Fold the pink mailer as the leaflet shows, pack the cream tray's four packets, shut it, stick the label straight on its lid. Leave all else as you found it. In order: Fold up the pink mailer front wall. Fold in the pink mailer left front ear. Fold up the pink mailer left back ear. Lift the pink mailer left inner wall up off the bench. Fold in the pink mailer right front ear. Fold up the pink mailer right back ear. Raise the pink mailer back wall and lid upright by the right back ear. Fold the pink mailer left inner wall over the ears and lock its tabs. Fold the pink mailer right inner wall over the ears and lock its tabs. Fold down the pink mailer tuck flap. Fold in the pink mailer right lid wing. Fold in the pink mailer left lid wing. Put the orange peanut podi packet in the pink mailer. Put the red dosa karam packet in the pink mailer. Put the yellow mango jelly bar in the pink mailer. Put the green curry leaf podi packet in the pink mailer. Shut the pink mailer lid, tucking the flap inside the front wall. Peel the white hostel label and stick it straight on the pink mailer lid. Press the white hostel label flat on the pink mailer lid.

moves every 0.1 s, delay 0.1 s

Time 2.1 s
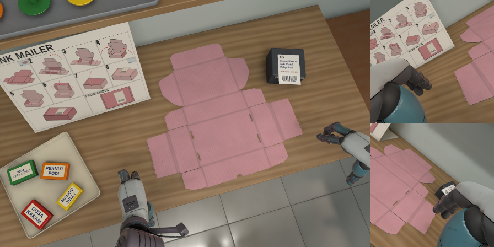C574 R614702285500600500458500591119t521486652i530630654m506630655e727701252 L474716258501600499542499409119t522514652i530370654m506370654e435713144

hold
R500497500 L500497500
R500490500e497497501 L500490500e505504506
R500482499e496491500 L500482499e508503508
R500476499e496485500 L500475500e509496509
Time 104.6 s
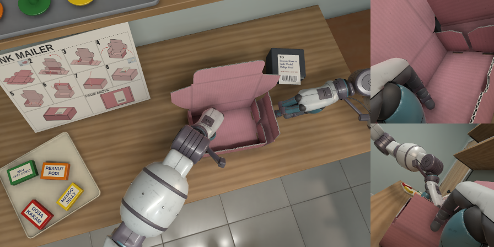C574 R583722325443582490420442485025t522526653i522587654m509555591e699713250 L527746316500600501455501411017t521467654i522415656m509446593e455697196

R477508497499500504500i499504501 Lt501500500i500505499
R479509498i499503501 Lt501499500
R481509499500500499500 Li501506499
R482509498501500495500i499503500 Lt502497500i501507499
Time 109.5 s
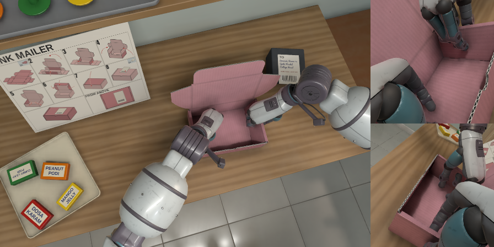C574 R569735322507600502402507482006t522542652i523581655m509555586e680693266 L526746315500600500455500411011t521464653i523420655m509446593e454697196

R498503502
Rt500501499m500500501
Rt500504499i501492498
Rt500506498i501492498
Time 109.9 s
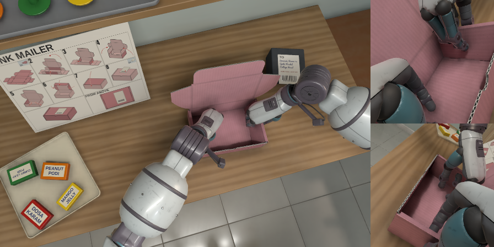C574 R568736322507600502402507482006t522542652i523580655m509555587e679693266 L526746315500600500455500411011t521464653i523420655m509446593e454697196

Rt500507499i501491498m500500499
Rt500507498i501490497 Li498493501
R500502502499500501500t501508498i502489497
R501503502499500505500t501509497i502488497m500500499
R502503503498500509500t501510497i502488497m500500498 Li498492501
R503503503497500511500t501511497i502487497
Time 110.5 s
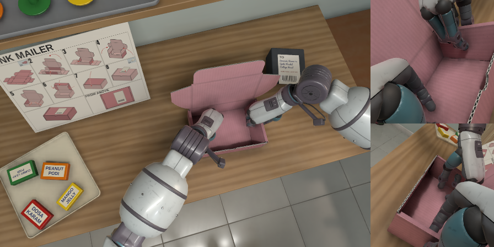C574 R568736322504600501402504482004t522543652i524578655m509555586e680694265 L526746315500600500455500411011t521464653i523420655m509446593e454696196

R502503502497500512500
R502503502498500512500t501512497i502485496m500500499
R503504502498500512500t501514496i502484495m500500498 Lt500499500
R503504502497500512500t501514496i502483495 Lt500499500i499493501
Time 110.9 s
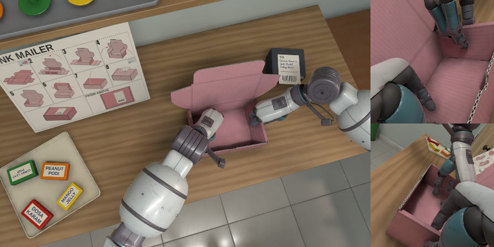C574 R569735322487599498402487483002t522544652i524578655m509555584e685700262 L526746315500600500455500411011t521464653i523419655m509446593e454697196

R502504502497500511500t502515495i503482494e509513492 Lt499500500
R502505502497500511500t502515495i503481493m500500499e509512492 Lt499500500i499494501
R501504502498500510500t502515495i503479493m500500499 Lt499500500
R501504502t503516495i504478493m500501498 Lt500499500
